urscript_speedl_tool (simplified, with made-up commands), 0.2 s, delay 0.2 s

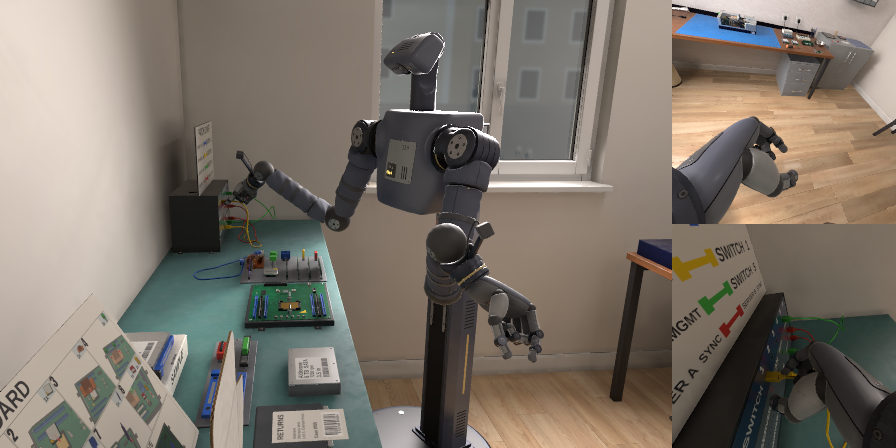R -399 406 1912, -72 69 -3, 4 9 100, 19, tips 15 23 124, 15 69 124, 6 44 70, -10 40 65, -21 39 59. L 306 408 766, -2 70 -72, -97 -19 -16, 17, tips 15 -24 124, 15 -69 125, 6 -43 74, -9 -40 65, -22 -39 59. Base. Camera 577, 0 25 97, 100 -1 0

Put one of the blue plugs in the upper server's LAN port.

right: speedl(in_tool([0.000, 0.000, 0.002, 0.00, 0.00, 0.00]), a=5)
right: rq_move(211)
right: set_thumb([0.000, 0.000, 0.000])
right: set_index([0.003, -0.020, 0.004])
right: set_middle([0.000, -0.006, 0.015])
right: set_ring([0.000, 0.000, 0.000])
right: set_little([0.000, 0.000, 0.000])
left: speedl(in_tool([0.001, -0.006, -0.002, 0.00, 0.00, 0.00]), a=5)
left: rq_move(210)
left: set_thumb([0.000, 0.000, 0.000])
left: set_index([0.000, 0.000, 0.000])
left: set_middle([0.000, 0.000, 0.000])
left: set_ring([0.000, 0.000, 0.000])
left: set_little([0.000, 0.000, 0.000])
set_base([-0.001, 0.000, 0.00])
